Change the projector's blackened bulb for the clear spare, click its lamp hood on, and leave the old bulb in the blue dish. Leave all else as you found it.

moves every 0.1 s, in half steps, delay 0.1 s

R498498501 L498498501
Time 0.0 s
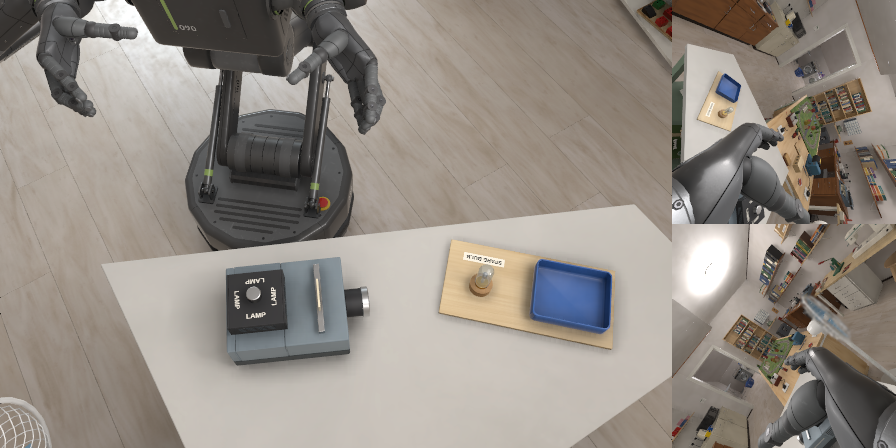C563 R417656398590499456456509410096t515488623i521606624m504606625r487607622l472604602e323701440 L494666390466498406413461531096t515512623i521394624m504394625r487393622l472396602e554664477

hold
Ri501500500r500489501l500498501
R499498504i502500500m501500500r500458494l502476507
Rm502500500r502436467l506446496
Rm502500500r503447447l507438468
Ri501500500r502475452l504460454
hold
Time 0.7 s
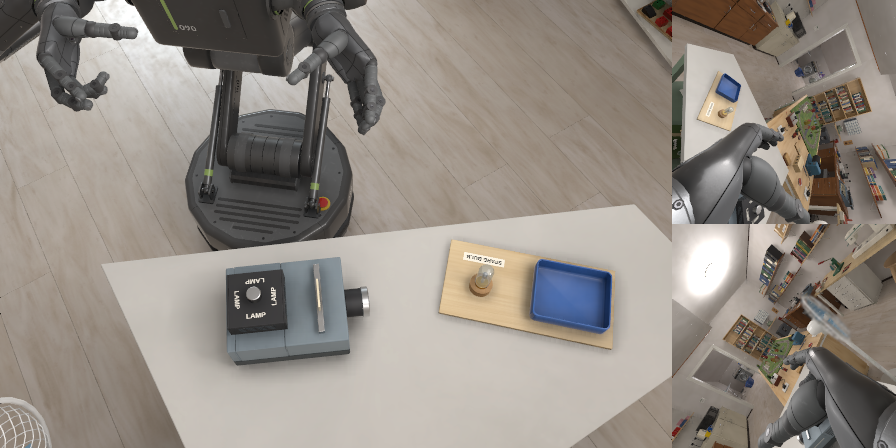C563 R417656398590499456456509410096t515488623i523606624m506606625r489544593l477552599e323701440 L493666390466498406413461531096t515512623i521394624m504394625r487393622l472396602e554664476

Rl501500485
Rr500500498l501500497
Rl501500498
Li501500500r500511501l500502501
Rl500500498 Li502500500m501500500r500542494l502524507
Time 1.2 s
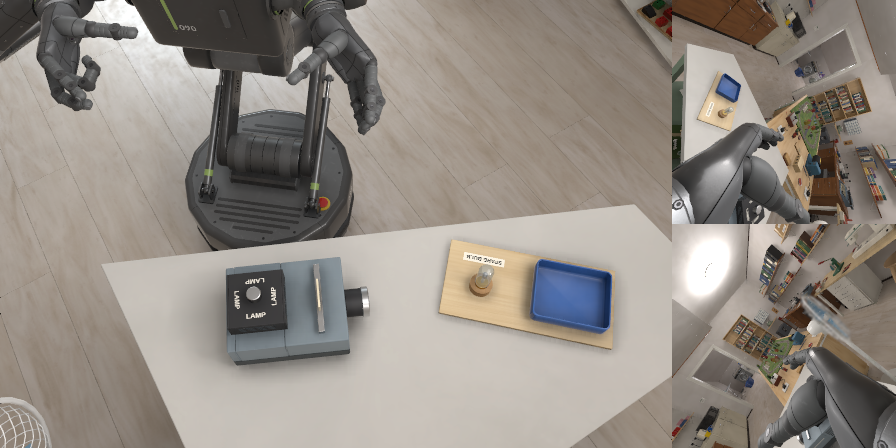C563 R417656398590499456456509410096t515488623i524605624m506606625r490540567l479539562e323701440 L493666390466498406413461531096t515512623i521394624m504394625r487393622l472396602e554664476

Rl500500498 Lm502500500r502564467l506554496
Li502500500r503553448l507562468
Lr502525453l504540454
hold
Lr500500492l500500485
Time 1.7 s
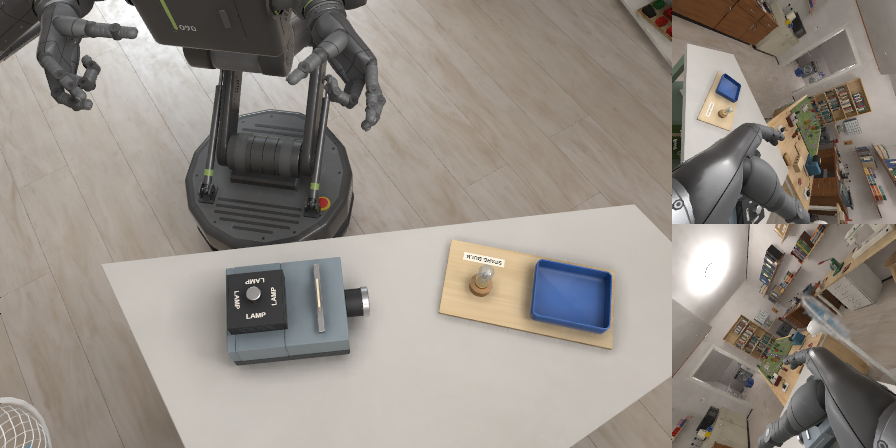C563 R417656398590499456456509410096t515488623i524605624m506606625r490540567l478539560e323701440 L493666390466498406413461531096t515512623i524395624m506394625r490460571l478462570e554664476

Ri500498501 Li500502501r500500497l501500494
R505508491501500504500t500506501i500491501m500494500 L501504498501504496500t500494501i500509501m500506500l501500496
R516524476502498513500t500511501i500486501m500488500 L501514490505508489500t500489501i500514501m500512500
R530544457506496523500t500511501i500488500m500488500 L504526480510514482500t500489501i500512500m500512500
R540558443508494530500t500512500i500490499m500488500 L507536471513520477500t500488500i500510499m500512500
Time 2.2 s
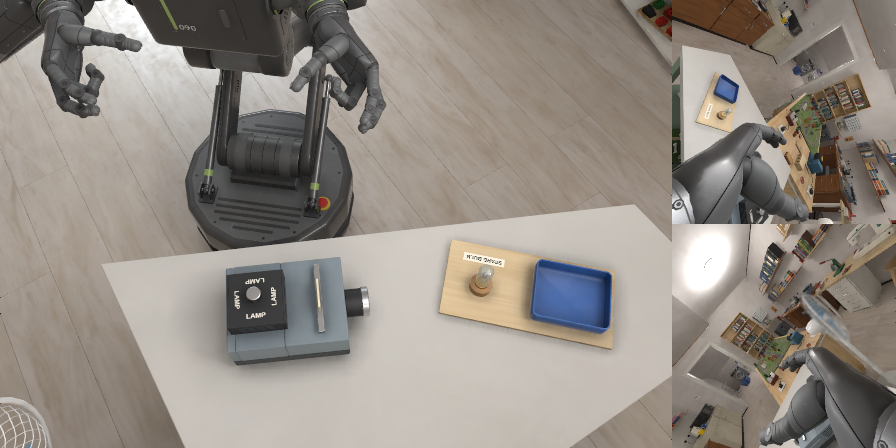C563 R419659395590505457457508410085t515496624i524594626m506598625r490540567l478539560e323701439 L494668389463502407413465534085t515504624i524406626m506402625r490460566l479461560e555666476

R545566434510494535500t500513500i500489500m500488500 L508540467515524473500t500487500i500511500m500512500
R548568433509494538500t500513500i500488500m500488500 L506542466515524473500t500487500i500512500m500512500
R545568434509494538500t500513500i500489500m500488500 L506540468515524473500t500487500i500513500m500512500
R545570434510494536500t500510500i500495500m500493500 L504540466517524472500t500488500i500505500m500512500
R545568434508494534500t500503500i500496500m500495500 L504540466517522472500i500505500m501505500
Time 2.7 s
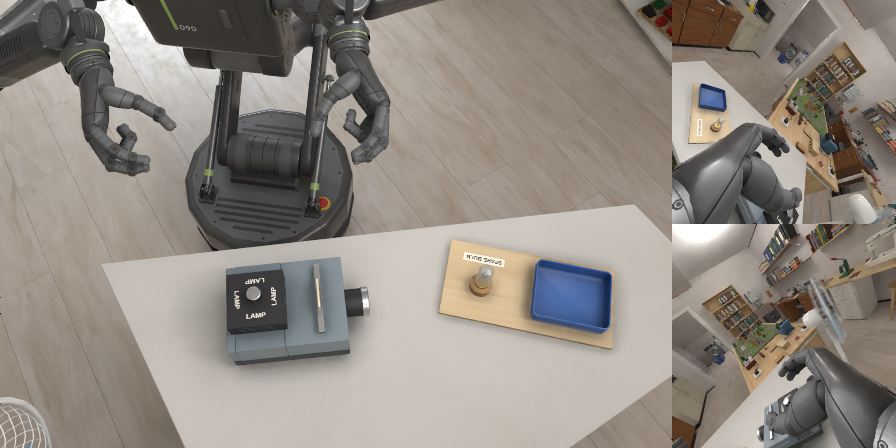C563 R431678378586536464460502408050t515514624i524578625m506580625r490540567l478539560e332700434 L495680380448524418415479548050t515486624i524423625m506420625r490460566l479461560e560679474

R548568433510494536500t500502500m500496500 L504542466515522471500t500498500m501505500
R548568433510496536500t500503500i500497500r500500499l501500499 L504542468515524471500t500502500i500501500m500501500
R550568434510496536500t501517497i499491499m500491498r500500497l501500498 L504542466515524471500t501491498i499505499m500507498r500500498l500500499
R550568434508494536500t500504500i500498500m500498500r500500499l500500499 L504540466517524472500t500498500i500501500m500501500r500500499l501500500
R550568432507494538500t500497500i500502500m500501500r500500501 L502542465517524472500t501488498i499506499m500506499r500500499l500500499
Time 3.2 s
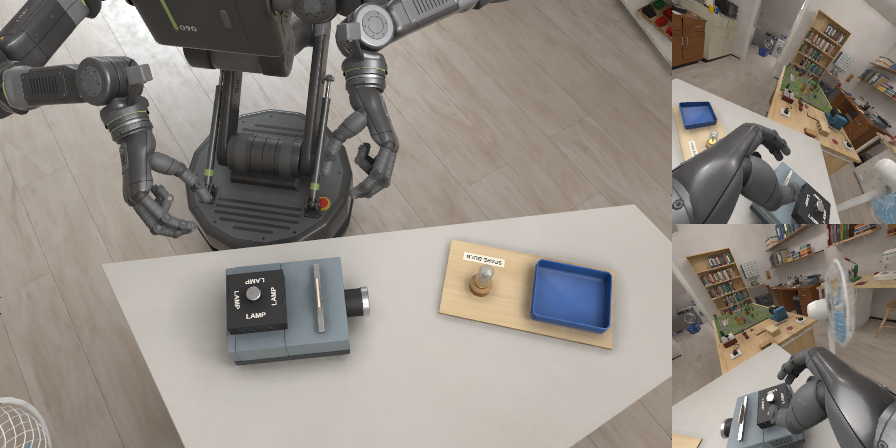C563 R443697361572563472465498406031t516525623i523571625m506572625r490540565l479539559e346697427 L497692372442548434422491562035t515478624i523428625m506428624r490460566l479461559e561682472

R547566435508496536500l500500501 L502540467515524473500t499503501i500498501m500498501r500500501l500500501
R545564441508496534500e598478486 L502542467515524473500
R539554449506496527500e588472494 L500542465515524471500
R528536465504498520500e568466502 L500540465515524471500m500498500
R514518481501500511500e546480501 L500538466515522473500t500501500
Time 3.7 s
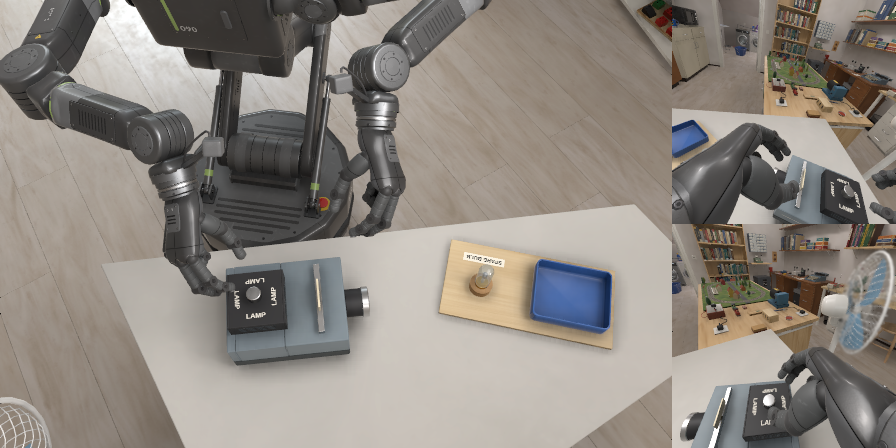C563 R454714346552583480471495404042t515518624i523575625m506575625r490540566l478539560e369692423 L498704363445570455436498577037t515479624i523427626m506427625r490460566l478461560e556672468

R504504495e520490502 L501536471514520475500
R498498501500500500500 L499532475511518478500
R498496501 L499520483507514483500
L499510491505506491500
hold
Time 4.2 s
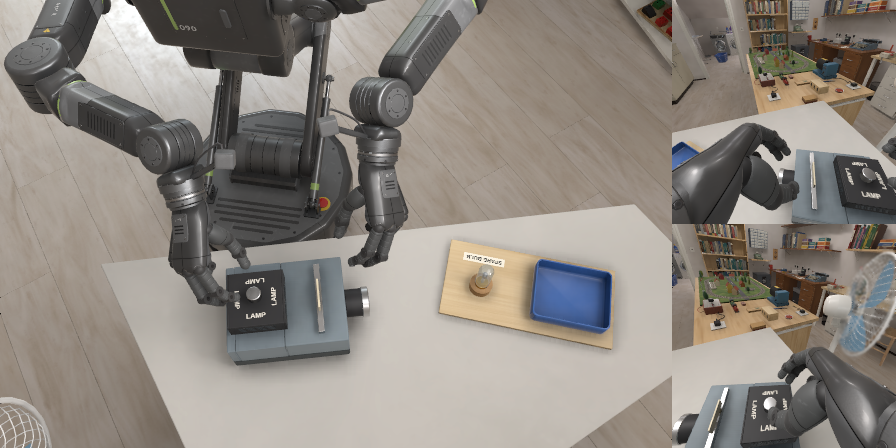C563 R455716344549585480471495404042t515518624i523575625m506575625r490540566l479539560e374689424 L498713357453583471448500586038t515479624i523427626m506426625r490460566l478461560e550664459

L499498502500500500500
hold
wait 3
R497496503 L497496503
R494494505 L498496506
hold
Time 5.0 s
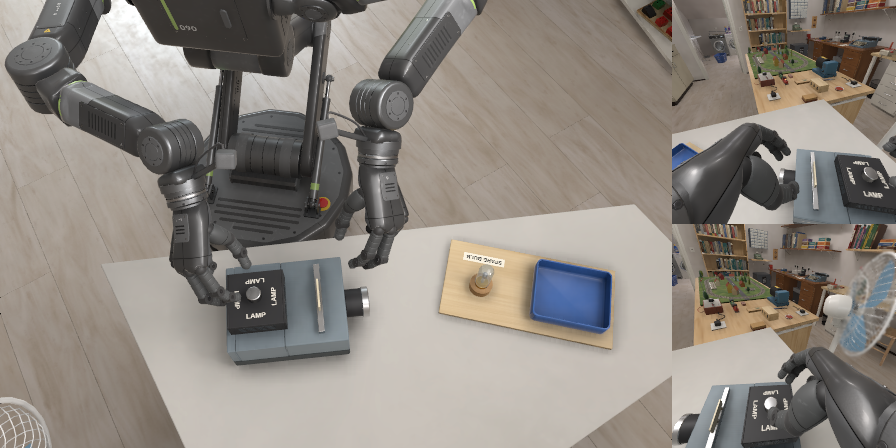C563 R455716344549585480471495404042t515518624i523575625m506575625r490540566l479539560e374689424 L498713356453584472448500586038t515479624i523427626m506426625r490460566l478461560e549663459

R497496503 L499496504
hold
hold
R508522502t500503500i500497500m500497500
R516544501t500505500i500498500m500498500r500501499
R518558501t501517497i500492499m500492498r500501498l500501498
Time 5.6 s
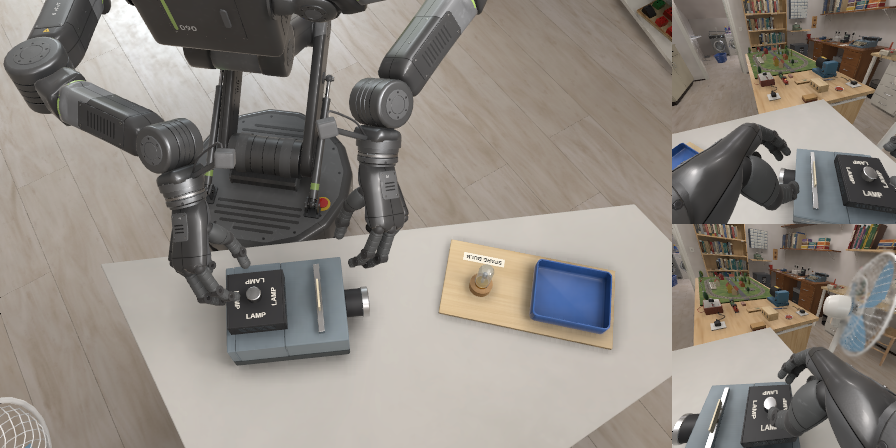C563 R455716344550585480471495404041t515518624i523575625m506575625r490540566l479539560e374689424 L498713357453584472448500586038t515479624i523427626m506426625r490460566l478461560e549663459

R515548500t500501500i501500500m501500500r500501500l501500500
R510542503t501513497i500493499m500493498r500500499l501500499
R503532503t499493501i500502500m500502501r500500501l500500501
R499520504t499495501
Rt499492502i500503501l500500501
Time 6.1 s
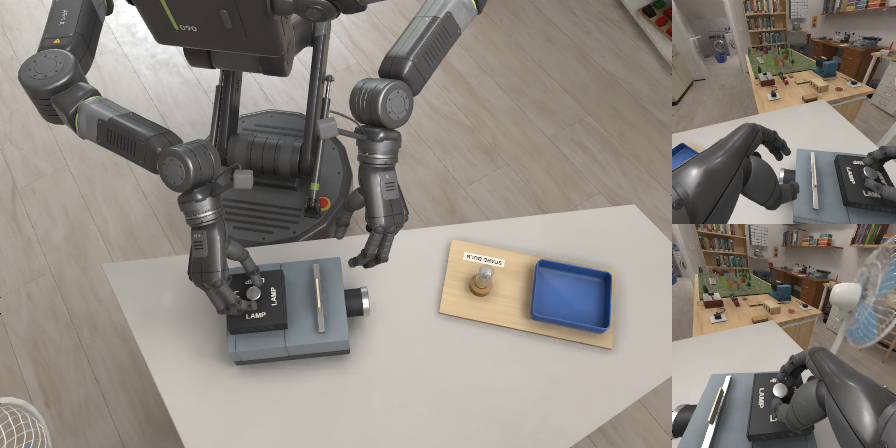C563 R459729344549585481471495404023t516530622i524568625m506568624r490540565l479539559e376695423 L498713357453584472448500586038t515479624i523427626m506426625r490460566l478461560e549663459

hold
Rm500503502
Rm500504502
hold
Rm500505502
R496500501t500505500i500494500m500498502
Rm500497501
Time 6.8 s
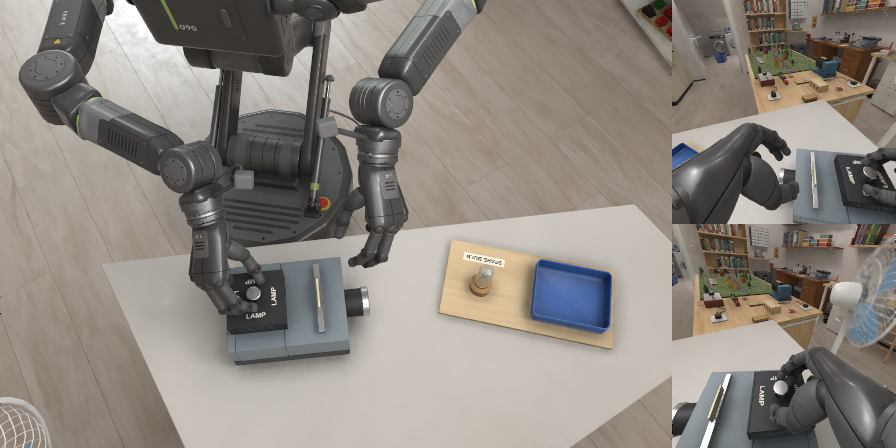C563 R459729344550585480471494404032t515522624i524571626m506569624r490541566l479539560e376696423 L498713357453584472448500586038t515479624i523427626m506426625r490460566l478461560e549663459

Rt500505500i500494500m500497501
Rt500505500i500494500m500495500
R499502504t500504500i500499500
Rt500504500m499495500
Rt500499500m499495500
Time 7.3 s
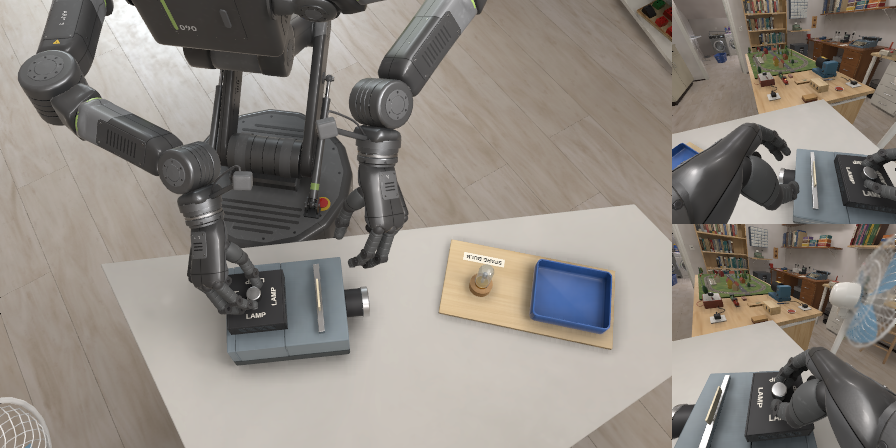C563 R458729344549585480471494404021t515529625i524565626m507566625r490541566l479539560e376695423 L498713357453584472448500586038t515479624i523427626m506426625r490460566l478461560e549663459

Rt500499500m499494500
hold
Rm500493499
Rm500492499
hold
Rt501507498i500495499m499495498
Rt502522493i498488497m498488495r500500498l500500498
Rt504535485i497482493m498482490r500500497l501500497
Rt505537482i497481492m498479489
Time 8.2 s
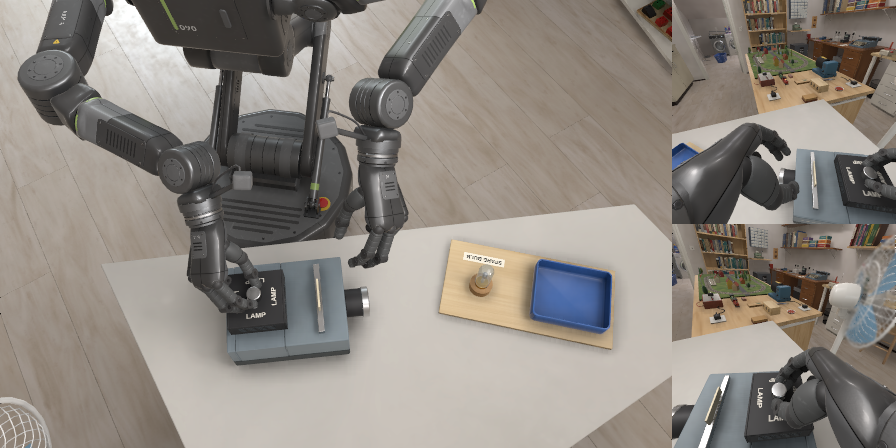C563 R458729344549585480471494404017t515531624i524563626m507562626r490541565l479539559e376695423 L498713357453584472448500586038t515479624i523427626m506426625r490460566l478461560e549663459

Rt505536483i497480492r500500497l501501497
Rr500500497
Rl500500498
Rm498481491r500500497l500500498
hold
Rr500501497l500501498
hold
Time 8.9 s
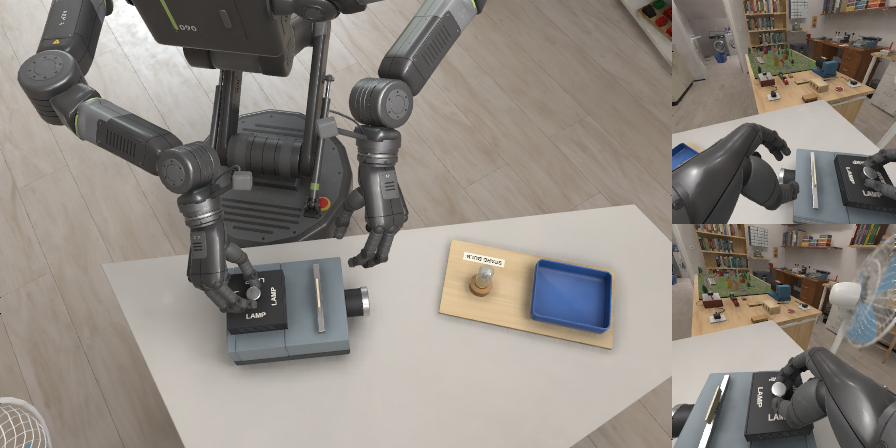C563 R458729344549585480471494404015t515532624i523563625m510562625r490540559l479540554e376695423 L498713357453584472448500586038t515479624i523427626m506426625r490460566l478461560e549663459

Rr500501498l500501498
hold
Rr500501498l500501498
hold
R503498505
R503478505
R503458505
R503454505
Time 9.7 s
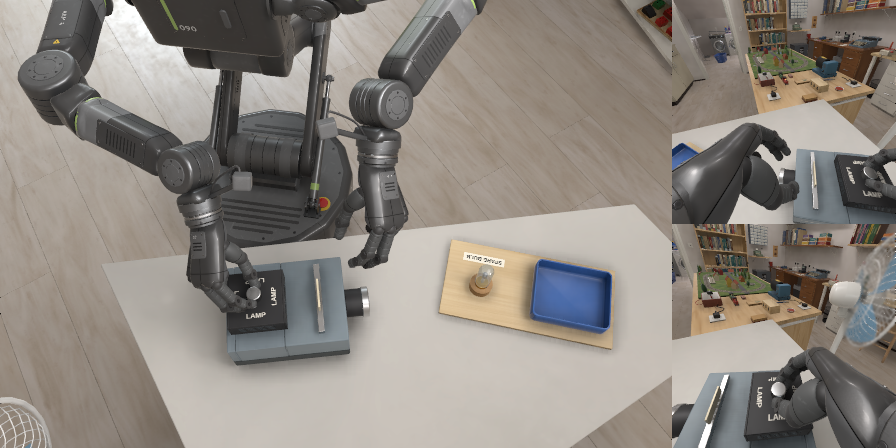C563 R458728344549585481471495404015t515532624i523563625m510562625r490542556l478542551e376695423 L498713356453584472448500586038t515479624i523427626m506426625r490460566l478461560e549663459

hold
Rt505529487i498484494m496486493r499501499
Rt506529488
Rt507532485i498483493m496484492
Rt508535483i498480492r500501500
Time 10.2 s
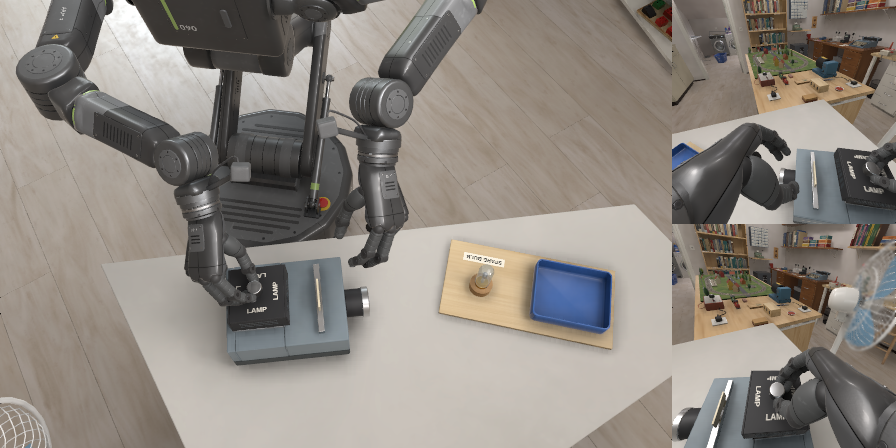C563 R459724344549585480471495404013t513533624i523563625m508558624r490543555l478542551e377693423 L498713357453584472448500586038t515479624i523427626m506426625r490460566l478461560e549663459

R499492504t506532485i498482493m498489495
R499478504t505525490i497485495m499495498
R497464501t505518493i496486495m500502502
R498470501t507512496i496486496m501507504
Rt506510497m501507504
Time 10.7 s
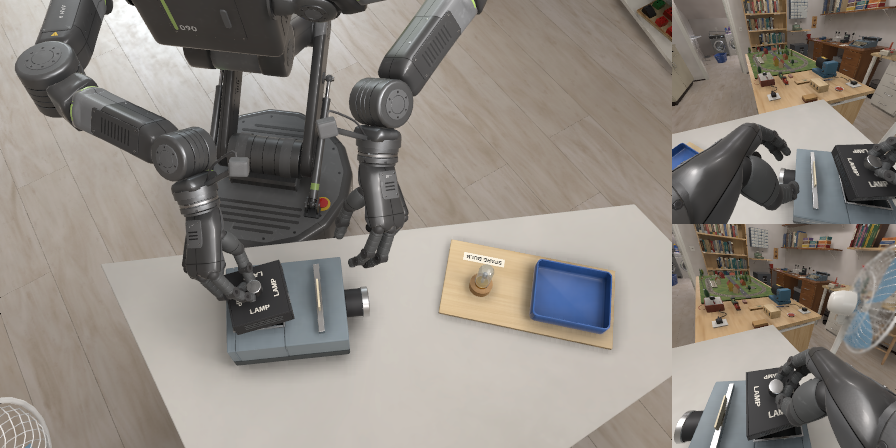C563 R459719344549585480471495404005t513539622i526567626m506551622r490543556l478542551e377691424 L498713357453584472448500586038t515479624i523427626m506426625r490460566l478461560e549663459

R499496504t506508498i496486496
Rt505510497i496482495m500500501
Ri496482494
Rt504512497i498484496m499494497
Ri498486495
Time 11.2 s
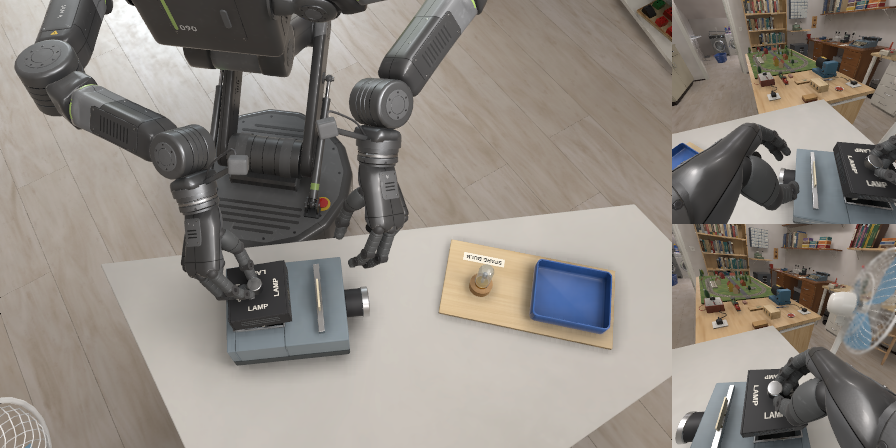C563 R459719344549585480471495404009t514535624i524564626m506555625r490543556l478542551e377690424 L498713357453584472448500586038t515479624i523427626m506426625r490460566l478461560e549663459

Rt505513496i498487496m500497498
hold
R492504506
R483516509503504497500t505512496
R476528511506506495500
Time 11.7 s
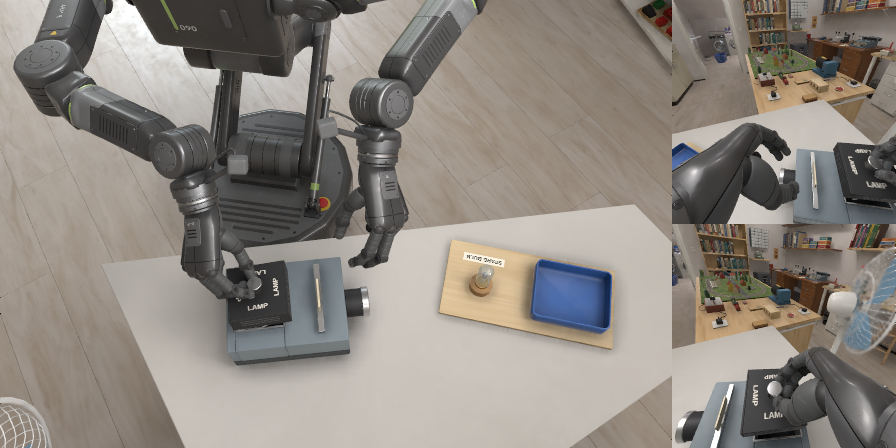C563 R458720345550585480471495404008t514534624i524564626m506551622r490543556l478542551e377690424 L498713357453584472448500586038t515479624i523427626m506426625r490460566l478461560e549663459

R477530512506506495500
R484526512503504497500
R489520507
R499514502
R507506496
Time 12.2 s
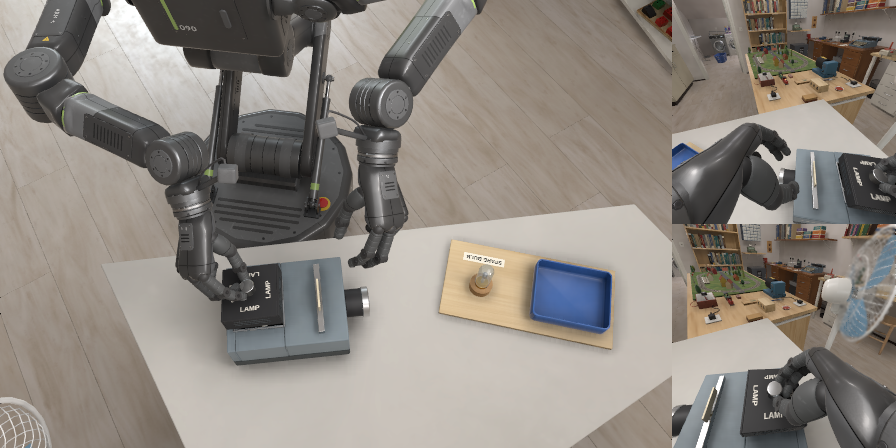C563 R454726346551584481467499406008t514534624i524564626m506551622r490543556l478542551e371694423 L498713357453584472448500586038t515479624i523427626m506426625r490460566l478461560e549663459

R511500493503500503500
R511500493506500506500
R508500494508500509500
R505502497507500511500
R500502500506500508500t506512496
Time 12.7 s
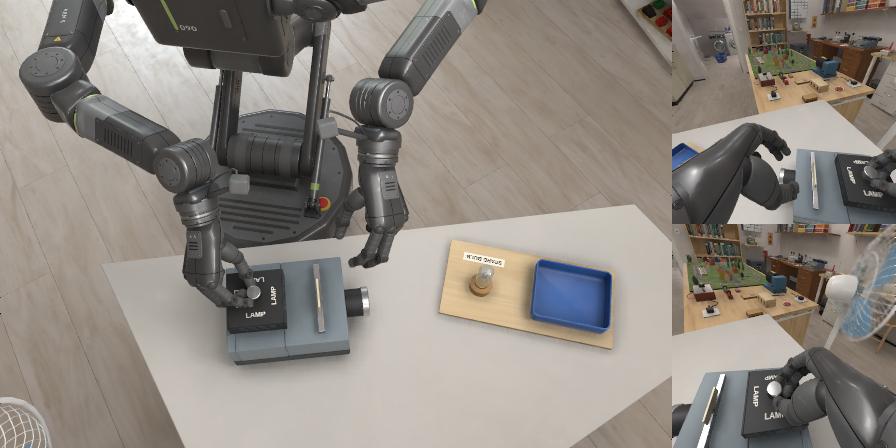C563 R457728344547587485467501405008t514534624i524564626m506551622r490543556l478542551e377694423 L498713357453584472448500586038t515479624i523427626m506426625r490460566l478461560e549663459

R497502503503500505500
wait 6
Rt502506498i499493498
Rt500500501i500499500
Rt500499500i500501500m500501500
Rt500499500i500502500m500502500
Rt501498499i500502499m500503500
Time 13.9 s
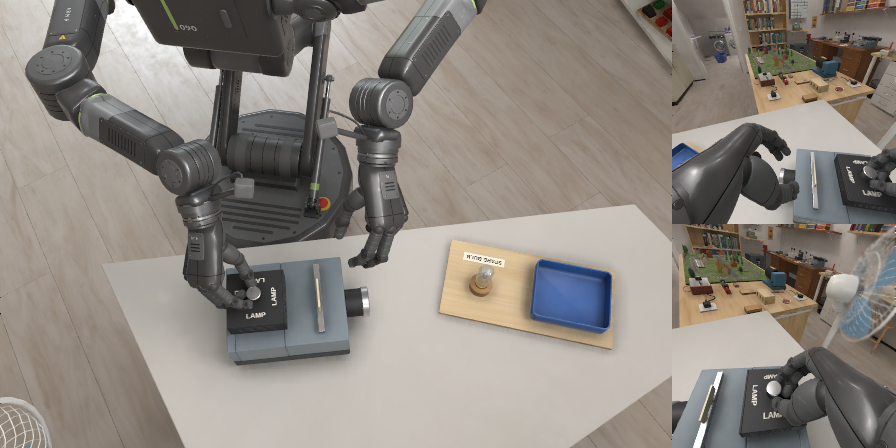C563 R456729344544589487467502406011t515532624i525565626m506551622r490543556l478542551e380693424 L498713357453584472448500586038t515479624i523427626m506426625r490460566l478461560e549663459

Rt501497500i500503500m500504501
Rt500491500i499507500m500514502r500498504l500499503
Rt500491500i499506500m500515502
Rt499494500i499502499m500514502r500498507l501498506
Rm500510502r500500504l500499504
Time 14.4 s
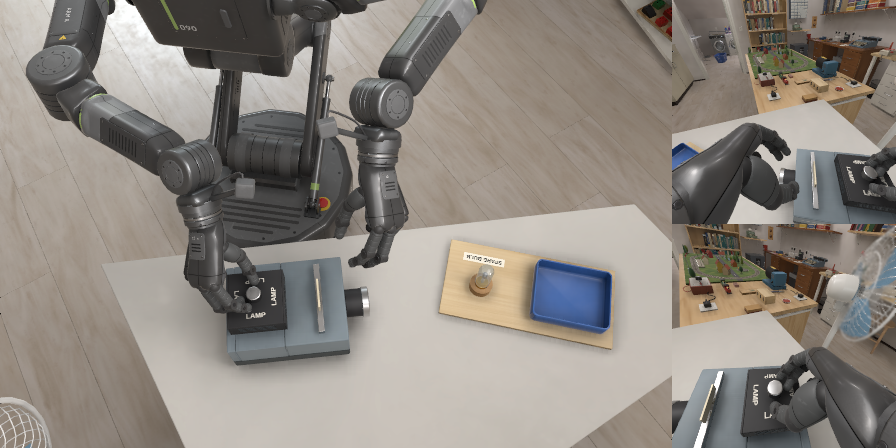C563 R457729344544589487467502405029t515524624i524572626m506564623r490541559l478541553e380693424 L498713357453584472448500586038t515479624i523427626m506426625r490460566l478461560e549663459

Ri500499500m500508502r500500504l500500503
Rm500507502r500500502l500500502
R502500501494498498500m501506502r500500502
R508502500483494493500m501506502r500500502
R512504502482492490500t500505500i500494500m500497501r500499502l501499502
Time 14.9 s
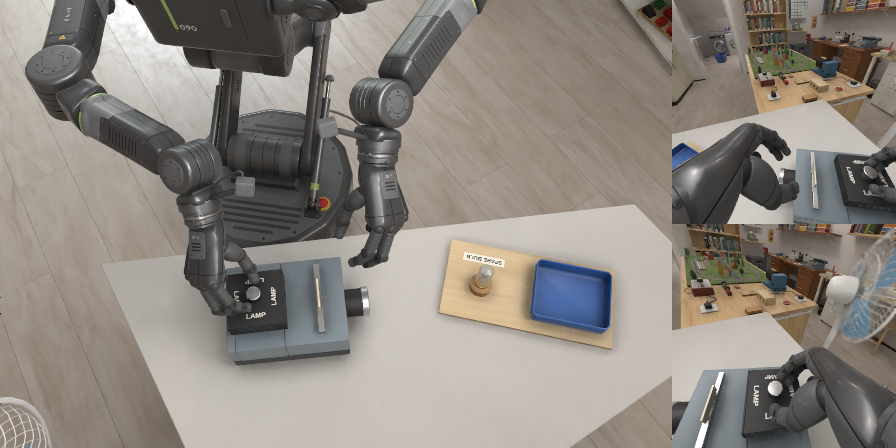C563 R457728344545588485468500405033t515523624i524571626m506572625r490541564l478540558e380693424 L498713357453584472448500586038t515479624i523427626m506426625r490460566l478461560e549663459

R506504502490494493500
R503502503i500494500m500495500
Rt500504501i500494500m500494500
Rt500503501i500494500m500494500
Rt500504500i500499500m499494500
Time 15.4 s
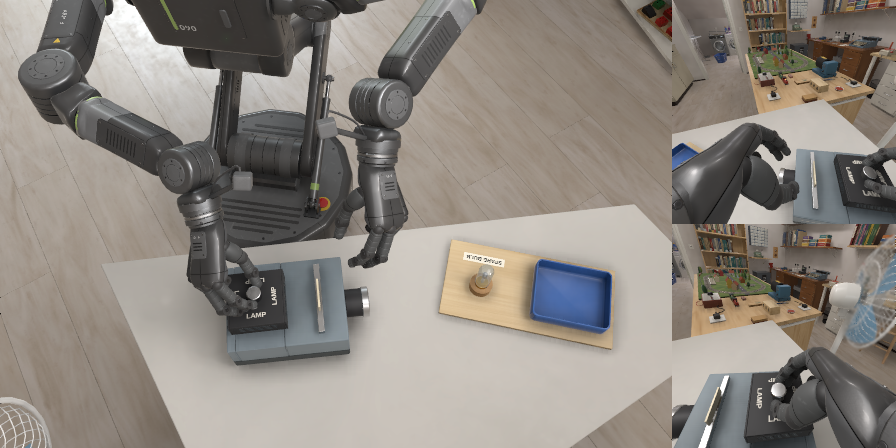C563 R458729344549585480471494404023t515528625i524564626m507569626r490540566l479539560e376695423 L498713357453584472449500586038t515479624i523427626m506426625r490460566l478461560e549663459

Rt500499499m499493499
Rm499493499
Rm500493499
Rm500494499
Rm500494499
Rm499494499
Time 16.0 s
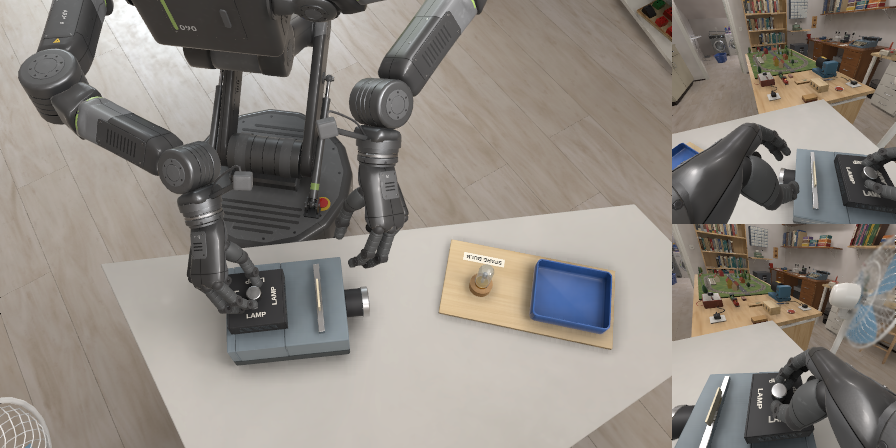C563 R458729344549585480471494404021t515527624i524564626m507563626r490540566l479539560e377695423 L498713357453584472448500586038t515479624i523427626m506426625r490460566l478461560e549663459

hold
Rt501503500i499496499m499497499
Rt501509498i499494498m500495498r500500498l500501498
Rt502514497i499492498m499493497r500500497l501500497
Ri499492498m499492497
Rt501513497i499491498m499492497r500500497l501500497
Rr500500497
Rl500500498
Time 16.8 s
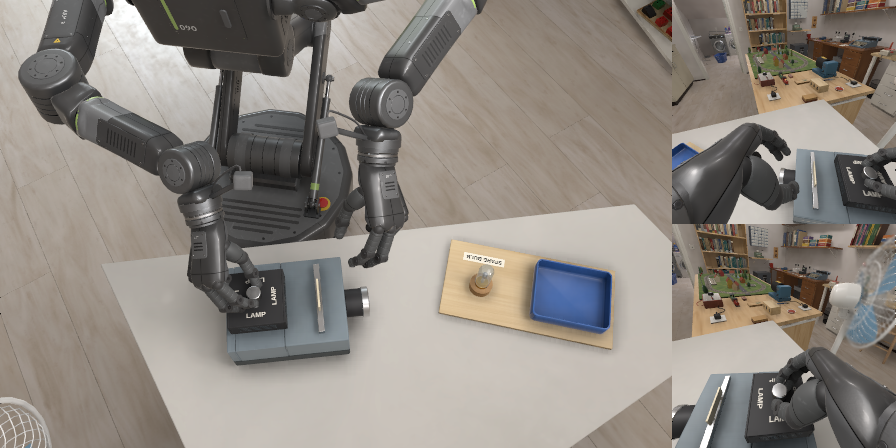C563 R459729344549585480471494404017t515530624i524562626m506562625r490540562l479539555e377695423 L498713357453584472448500586038t515479624i523427626m506426625r490460566l478461560e549663459

Ri498491497m500492497r500500497l500500498
R501500504
R501482504r500501497l500501498
R501460504
R499442504t502511497i499493498m499494498r500501498l500501498
R497444503t502510497i499495498m500496498r500501498
